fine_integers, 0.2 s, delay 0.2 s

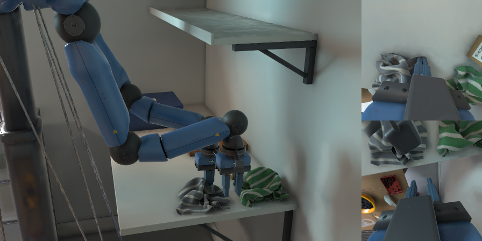R 483 -303 98, 0 0 -100, 100 -8 0, 28. L 480 -119 18, -1 0 -100, 100 -8 -1, 2. Base. Camera 38 -1222 709, 28 89 -35, 95 -30 -1
48283,-30265,9804,-23034,-21342,63,2817,48006,-11929,1800,-22996,-21265,96,187,0,0,0

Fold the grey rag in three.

48185,-29625,9056,-23042,-21342,59,2813,49245,-9602,2287,-23013,-21283,-7,0,3,-14,-4
